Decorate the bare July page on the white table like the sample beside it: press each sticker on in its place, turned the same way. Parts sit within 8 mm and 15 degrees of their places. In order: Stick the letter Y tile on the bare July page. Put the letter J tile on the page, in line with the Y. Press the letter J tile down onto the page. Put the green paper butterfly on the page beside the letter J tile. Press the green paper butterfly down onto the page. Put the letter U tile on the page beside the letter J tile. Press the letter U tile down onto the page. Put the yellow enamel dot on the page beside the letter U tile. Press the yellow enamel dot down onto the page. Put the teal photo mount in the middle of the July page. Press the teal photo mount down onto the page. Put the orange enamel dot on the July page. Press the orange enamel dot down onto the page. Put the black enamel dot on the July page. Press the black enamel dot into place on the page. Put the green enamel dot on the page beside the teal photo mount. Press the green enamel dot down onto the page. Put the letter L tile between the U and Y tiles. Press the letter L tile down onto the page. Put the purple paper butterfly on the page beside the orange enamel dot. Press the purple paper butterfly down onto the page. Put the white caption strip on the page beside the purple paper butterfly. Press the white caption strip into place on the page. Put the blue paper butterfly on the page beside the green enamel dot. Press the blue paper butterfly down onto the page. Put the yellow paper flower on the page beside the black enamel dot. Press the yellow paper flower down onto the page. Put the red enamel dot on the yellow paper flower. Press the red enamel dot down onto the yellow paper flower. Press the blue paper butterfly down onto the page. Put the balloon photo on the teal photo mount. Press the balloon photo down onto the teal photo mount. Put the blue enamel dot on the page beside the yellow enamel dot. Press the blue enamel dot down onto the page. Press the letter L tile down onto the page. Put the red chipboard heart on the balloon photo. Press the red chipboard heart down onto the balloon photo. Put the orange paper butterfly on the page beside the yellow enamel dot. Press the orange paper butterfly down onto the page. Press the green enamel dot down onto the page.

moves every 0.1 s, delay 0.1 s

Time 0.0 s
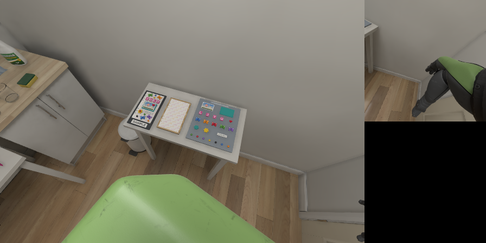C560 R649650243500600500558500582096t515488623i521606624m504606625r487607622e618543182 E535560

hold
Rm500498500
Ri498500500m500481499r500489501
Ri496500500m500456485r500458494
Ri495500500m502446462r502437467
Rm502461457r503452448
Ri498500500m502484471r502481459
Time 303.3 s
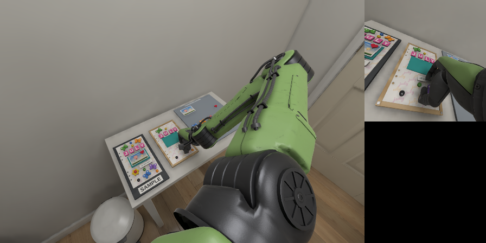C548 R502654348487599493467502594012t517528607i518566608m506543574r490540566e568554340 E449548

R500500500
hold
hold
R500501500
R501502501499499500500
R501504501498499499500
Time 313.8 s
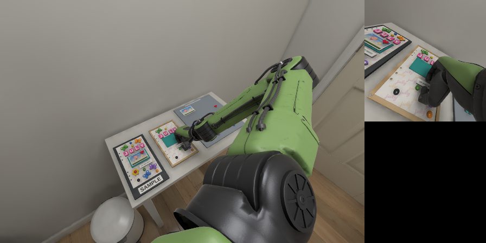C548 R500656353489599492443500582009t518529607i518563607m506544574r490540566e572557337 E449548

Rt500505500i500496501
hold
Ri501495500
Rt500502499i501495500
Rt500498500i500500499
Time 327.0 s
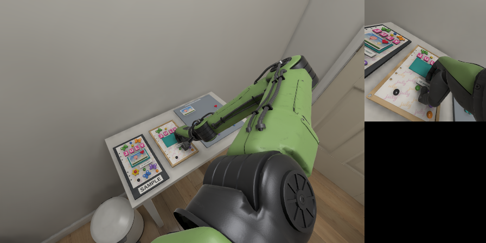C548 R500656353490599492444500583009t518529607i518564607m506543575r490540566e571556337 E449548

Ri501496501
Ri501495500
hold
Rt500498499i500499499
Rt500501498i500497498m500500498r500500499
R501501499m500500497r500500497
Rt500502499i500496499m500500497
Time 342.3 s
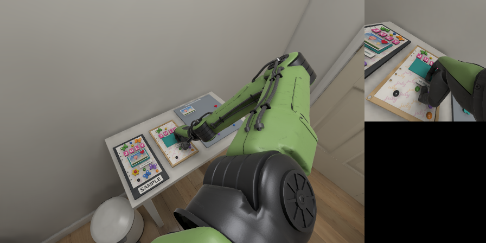C548 R500655353491599494445500583009t518530606i518564607m506543573r490540565e569554339 E449548

R504497493500511501500
R506497491498515502500t500498500
R507498491497516502500
R505500493497512501500
hold
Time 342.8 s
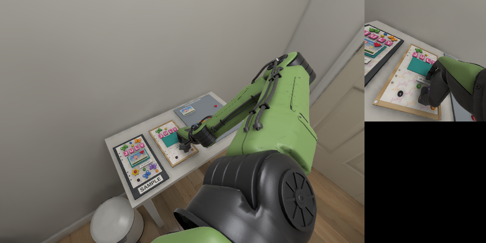C548 R502654349488599494465501593012t517528606i517566607m506543574r490540566e568554340 E449548

R500501499499501500500
hold
hold
R500501500499499500500
R500502500
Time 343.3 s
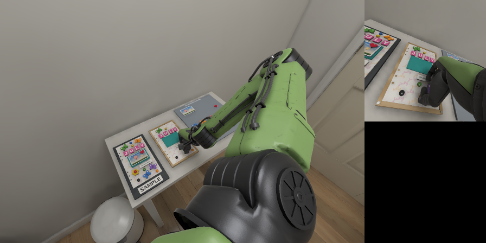C548 R502654349487599493467502594012t517528606i517566607m506543574r490540566e567553340 E449548

R500503500498499499500
R500503499
hold
Ri500501501
hold
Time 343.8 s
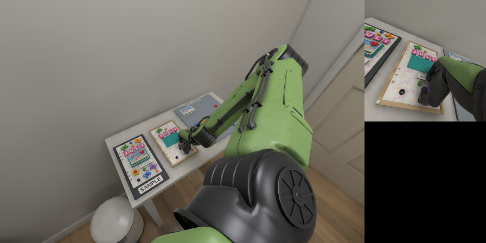C548 R502655348488599491466505594012t517528606i518566607m506543574r490540566e565552342 E449548

hold
R500499500501500500500
R500497500502501501500
Ri500500501
R500499500500500500500
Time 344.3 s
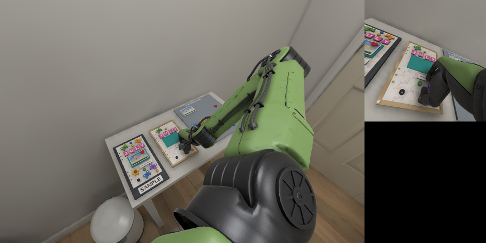C548 R502655348487599492466503594012t517528606i518566608m506543574r490540566e567553340 E449548

R500501500499499499500
R500503500498499499500i500500499
hold
hold
R500499500500500500500
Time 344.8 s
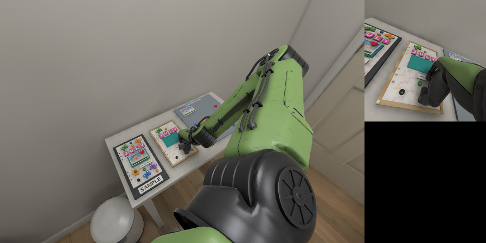C548 R503655348488599491466505594012t518528606i518566607m506543574r490540566e565552341 E449548

R500497500501501501500
Ri500500501
hold
R500501500499499499500
R500503500
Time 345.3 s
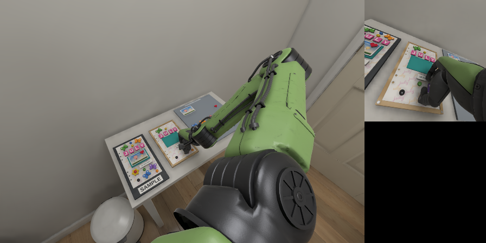C548 R502655348487599492466503594012t518528606i518566608m506543574r490540566e566552341 E449548

hold
hold
R500499499
R500498500501501500500i499500500
R500498500i499500500
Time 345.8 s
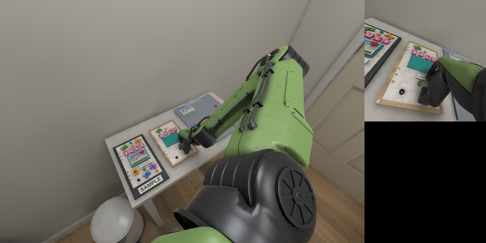C548 R502655348488599491466504594012t518528606i518566608m506543574r490540566e565552341 E449548

hold
R500501500499499500500
R500502500498499500500
R500502500
hold
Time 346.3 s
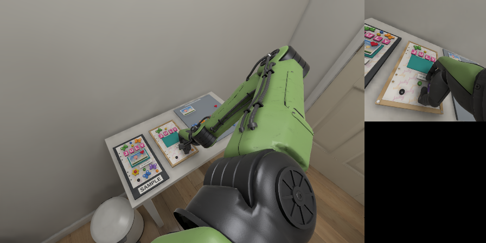C548 R502656348488599490466505594012t518528606i517566608m506543574r490540566e565552341 E449548

R500499500501500500500
R500497500502501500500
R500497500502501501500
R499498501
R496499507
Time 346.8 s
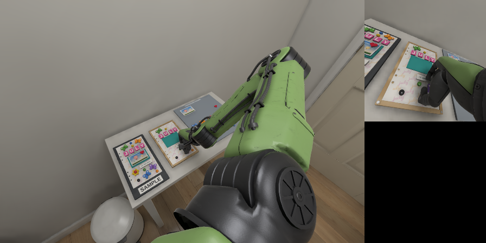C548 R503655348487599492466503594012t518528606i517566608m506543574r490540566e567553340 E449548

R494500514500499500500
R495503511499499499500
R498504504498499499500
R500504500
R501503498499500500500
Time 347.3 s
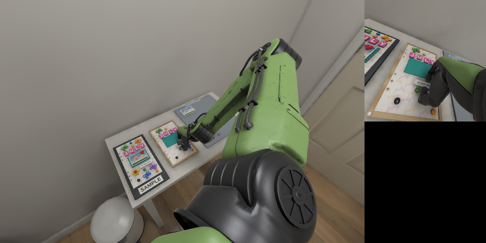C548 R501655353488599490465505594012t518528606i517566608m506543574r490540566e560549344 E449548

hold
R500500498
R500500498
hold
hold
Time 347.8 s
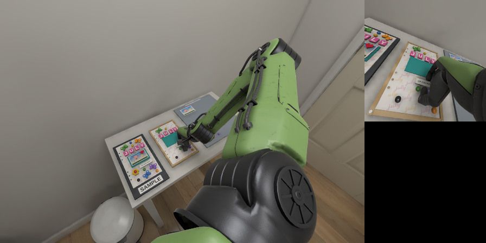C548 R501656352488599490465505594012t518528606i517566608m506543574r490540566e560549344 E449548

hold
R501500499
hold
hold
hold
hold
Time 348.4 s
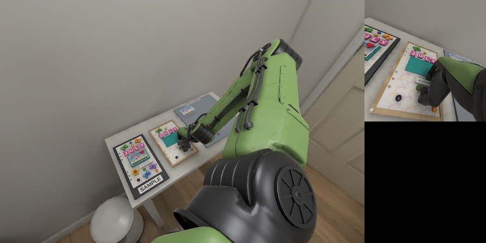C548 R501656351488599490465505594012t518528606i517566608m506543574r490540566e560549344 E449548

hold
hold
R500500499
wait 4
R500499499
hold
hold
R501500500
hold
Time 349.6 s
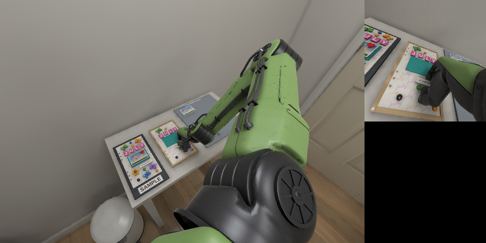C548 R501656351488599490465505594012t518528606i517566608m506543574r490540566e561550343 E449548

hold
R499499501
R499499502
R499497501501500500500
R500494499503501501500
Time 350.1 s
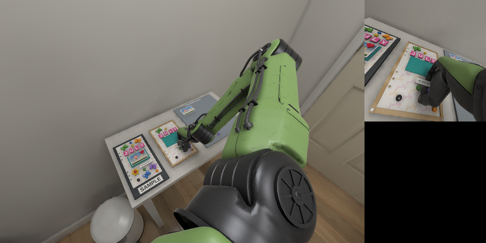C548 R501656352488599490465505594012t518528606i517566608m506543574r490540566e561549343 E449548

R503495492503502501500
R506497486
R504500490
R501501497
hold
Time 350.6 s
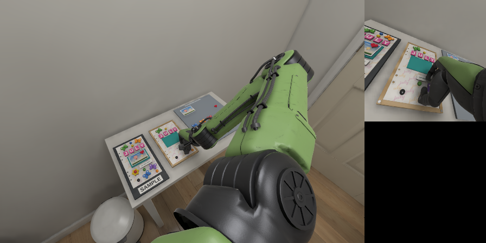C548 R502654348487599493467502594012t518528606i517566608m506543574r490540566e568554339 E449548

hold
hold
hold
hold
R497500504502493498500i500499500
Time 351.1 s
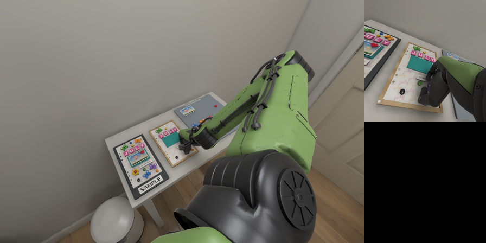C548 R503654348487599493467502594012t518528606i517566608m506543574r490540566e569554339 E449548

R494500508503487497500t500503499i500497499m500500499
R492500509503485498500t500501500i500499500m499500500
R493500509503485499500t500503499i500497499m500500499
R496503506500489501500t500500501i500500501m500500501
R499506502497494503500
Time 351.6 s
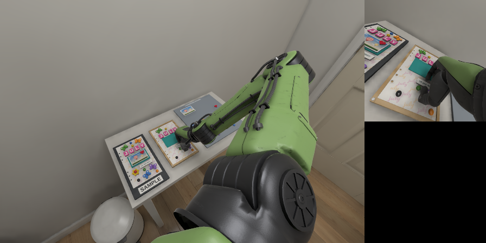C548 R500655352492600495446500584008t518530606i518564607m506543574r490540566e570555338 E449548

R500505500497497503500i500501500
R500503500498499502500
hold
hold
hold
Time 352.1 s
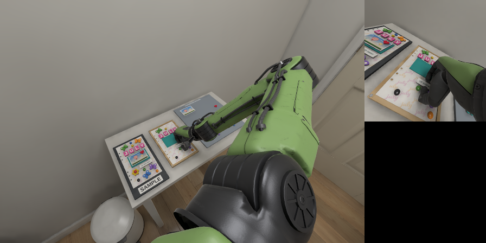C548 R500656352488599491443501582009t518529607i518564607m506543575r490540566e572557337 E449548

Rt500505499i500497501
hold
Rt500504500i500496501
Rt500502500i500496501
Ri500496501
Ri500498501
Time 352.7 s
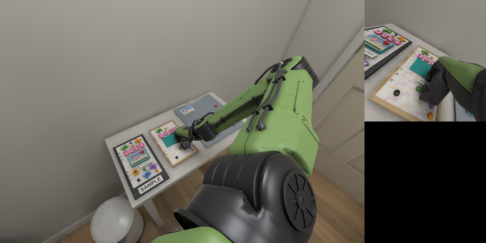C548 R499656353488599491443501582003t518534606i518561607m506543575r490540566e572556337 E449548

Rt500500499i500498499m500500499
Rt500501498i500497498m500500497r500501498
R501499499501501499500r500500497
R501495498503503497500m500500497r500500497
R500494499504503497500t501504499i501496499m500500497r500500497
R499497500502501498500i501495499m500500497
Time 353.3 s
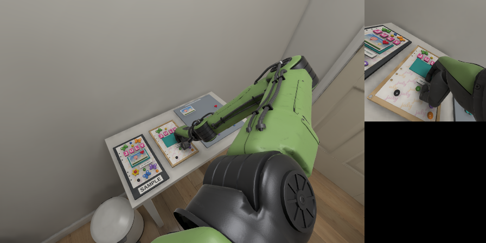C548 R500655352491599494445500583003t517534606i518560607m506543571r490540562e570555338 E449548

R500500501500500500500t500503499i500497499m500500497r500500497
R500502501498499501500i500497499m500500497r500501497
Rt500502499i500499499m500500499r500500499
R500501500t501500500i501500500m500500502r500500502
Rt500498500i500502500
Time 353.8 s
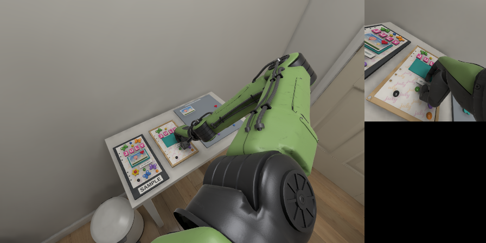C548 R500655353491599493444500583003t517533606i518560607m506543567r490541559e570555338 E449548

Rt500496501i500503500
Rt500497500i499504500m500500502r500500502
Rm500500503r500500503
Rm500500504r500500504
hold
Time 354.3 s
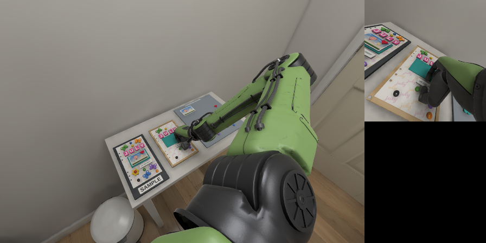C548 R500655353491599493444500583008t518530606i518563608m506543571r490541563e570555338 E449548

R500499500
R500498500502501499500
R501497497501505499500t500498500i500502500
R503497493500511500500
R506498491498515502500
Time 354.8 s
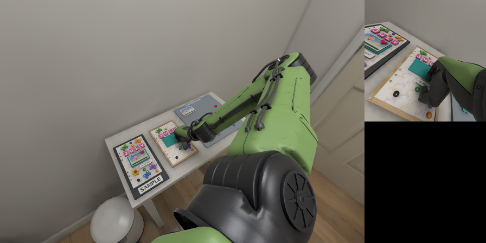C548 R500655352491599495447500585009t518530606i518565608m506543574r490541565e570555339 E449548

R507499490497516502500m500500501r500500501
R506499493497512501500
R502501497
R500501499499501500500
hold
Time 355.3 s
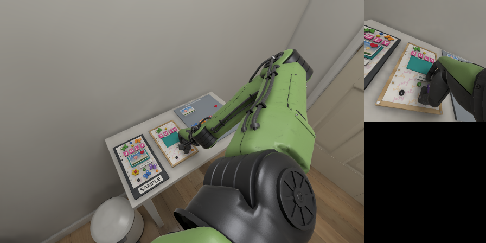C548 R503654348488599493467502594011t518528606i518566608m506543574r490541566e568553340 E449548

hold
hold
hold
R500501501
R500502502499499500500
R500503501498499500500
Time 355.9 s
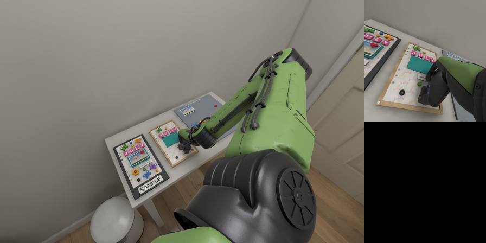C548 R502654349488599493466503594011t518528606i518566608m506543574r490541566e567553340 E449548

R500504500497499499500
hold
hold
Ri499501502
hold
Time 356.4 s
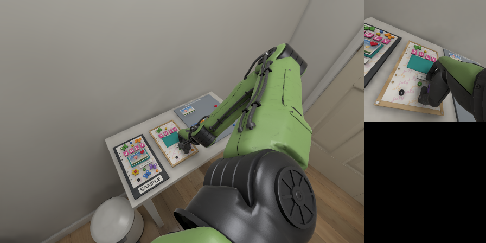C548 R502655349488599490465505594011t518528606i518566606m506543574r490541566e564551342 E449548

hold
R500499499500500500500i499501503
R500498499501501500500
hold
R500500500500500500500
R500501500499499500500
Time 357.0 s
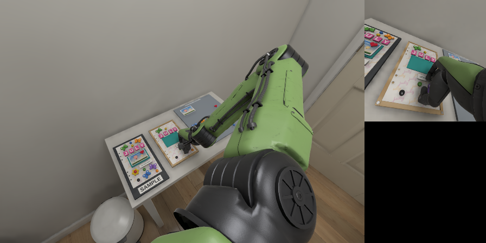C548 R502655349488599492466504594011t518528606i517566609m506543574r490541566e564552342 E449548

R501503500498499500500
hold
hold
R501500500500500500500
R500499500
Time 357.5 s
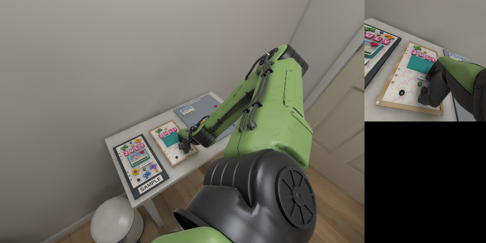C548 R502655349488599491465504594011t518528606i517566608m506543574r490541566e565552341 E449548

R500499500501501500500
Ri500502500
R500502499499500500500
R500503500498499499500
Ri499500500
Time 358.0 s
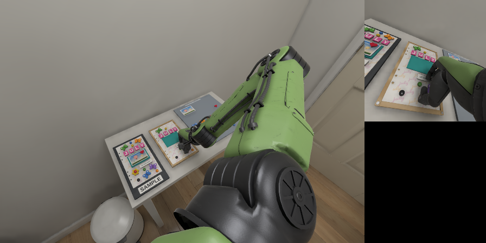C548 R502655349488599491466504594012t518528606i517567608m506543574r490541566e565552341 E449548

Ri499500501
R501500499
R501498499501500501500
Ri500500501
hold
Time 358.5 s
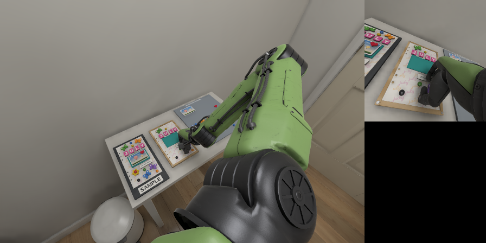C548 R502655349488599491466504594012t518528606i517567608m506543574r490541566e566552341 E449548

R499502500499500499500
R499504500498500499500i500499499
hold
hold
R501499500501500500500i500501502
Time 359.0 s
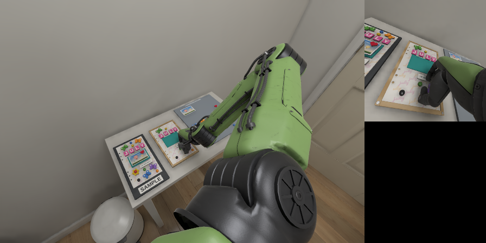C548 R502655349488599490466505594011t518528606i518565606m506543574r490541566e564551342 E449548

R501497500502501500500
R500496500502501501500
R499497501
R497498508
R494500514
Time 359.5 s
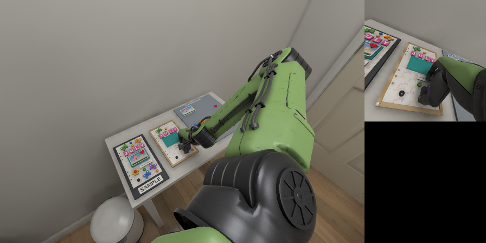C548 R502654349487599493466503594011t518528606i518566608m506543574r490541566e565552341 E449548

R495503511499499499500
R498504503498499499500
R501503499
R501502499499500500500
R501501498499500500500
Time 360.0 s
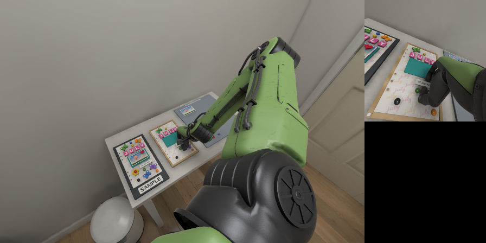C548 R501655353488599490465505594011t518528606i518566608m506543574r490541566e559548344 E449548

hold
R500500498
Ri499500500
hold
R500500500500499500500
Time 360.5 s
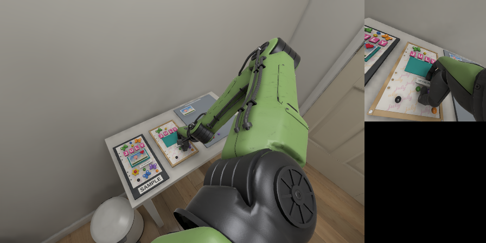C548 R501656352488599490465505594011t518528606i517566608m506543574r490541566e559549344 E449548

hold
hold
hold
R500500499
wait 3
Ri500500499
hold
hold
R501500499i500500501
hold
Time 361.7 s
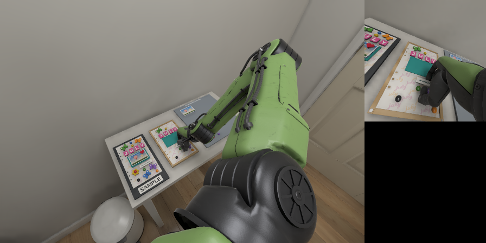C548 R501656352488599490465505593011t518528606i517566607m506543574r490541566e561549343 E449548

hold
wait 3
R500500499
hold
hold
hold
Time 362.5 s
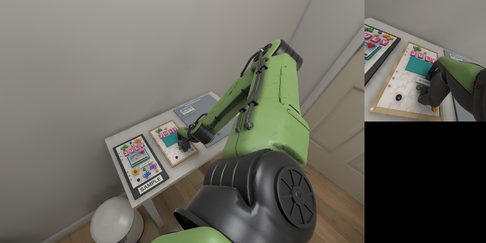C548 R501656351488599490465505593011t518528606i517566608m506543574r490541566e561549343 E449548

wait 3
R500500499
hold
R500500501
R499499502
R499496501501501500500
R500494499503501501500
R503495493503502501500
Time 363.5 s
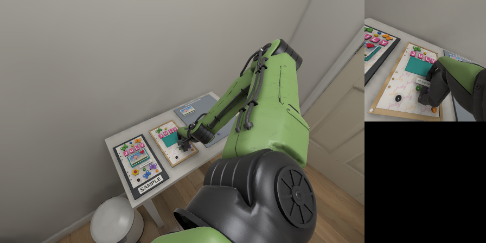C548 R501655352488599491465504594011t518528606i517566608m506543574r490541566e563550342 E449548

R505498488502502500500
R504500491
R501501497
hold
hold
